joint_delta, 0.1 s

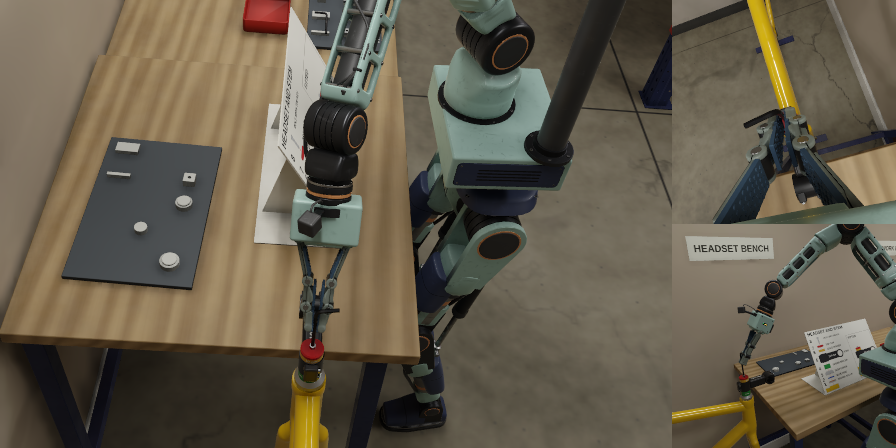R joints -21 32 37 106 -4 21 -32, 352 500 241, 6 51 -86, 99 -11 0, 4. Torso joints 436. Base. Camera 427 1128 1167, -9 -65 -75, -100 5 8

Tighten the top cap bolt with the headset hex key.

R438481438516500474578496
